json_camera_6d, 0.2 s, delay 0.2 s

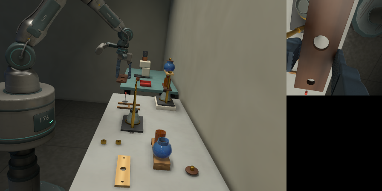R -150 -119 1312, -19 94 29, -98 -17 -7, 55. Base. Camera 557, 10 -95 -29
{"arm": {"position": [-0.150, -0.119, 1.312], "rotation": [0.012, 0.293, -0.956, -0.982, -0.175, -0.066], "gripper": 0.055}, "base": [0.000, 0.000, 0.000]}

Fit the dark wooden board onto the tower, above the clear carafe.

{"arm": {"position": [-0.075, -0.129, 1.268], "rotation": [0.012, 0.289, -0.957, -0.982, -0.175, -0.065], "gripper": 0.044}, "base": [0.000, 0.000, 0.000]}
